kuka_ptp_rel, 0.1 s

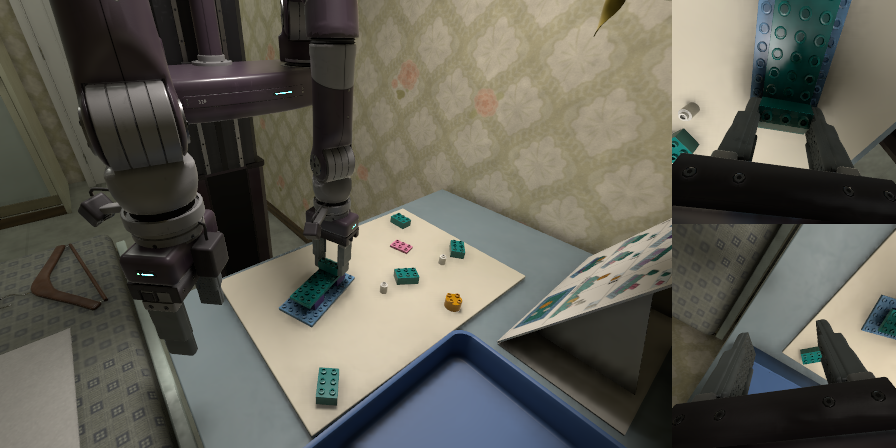R joints 7 53 8 94 0 24 -55, 486 -241 972, 0 0 -100, -74 67 0, 64. L joints -26 57 34 87 20 0 117, 363 43 840, 1 -1 -100, -93 -36 -1, 47. Torso joints 863. Base. Camera 793 -272 1269, -68 51 -53, 60 80 1

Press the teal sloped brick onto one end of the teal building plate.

L: PTP_REL {A1 0.02, A2 0.31, A3 0.08, A4 -0.40, A5 0.03, A6 0.01, A7 -0.05}
L: GRIP(36.7)
